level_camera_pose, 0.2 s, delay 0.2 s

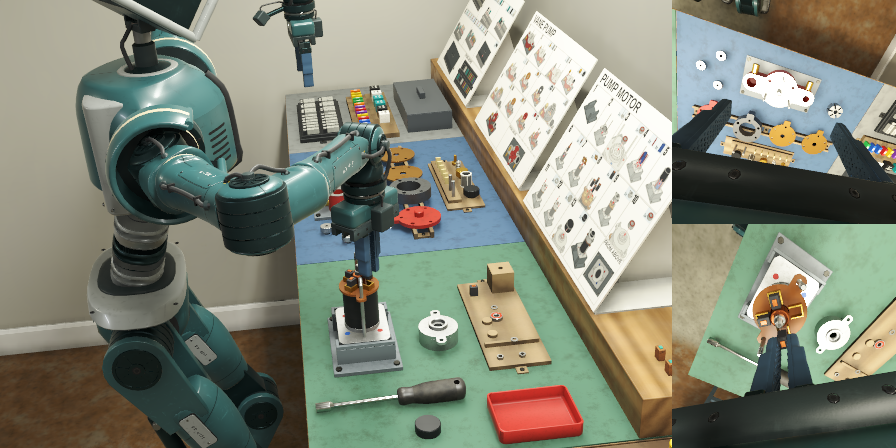R -1 683 1205, -1 100 0, 66 1 75, 9. L -109 543 1815, 0 100 0, -16 0 99, 110. Base. Camera 845, -3 45 89, 100 8 0
R500671551499600500566501575009 L473636704500600500484500599110 B500500500

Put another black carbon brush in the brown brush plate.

R499673552500600500566501575007
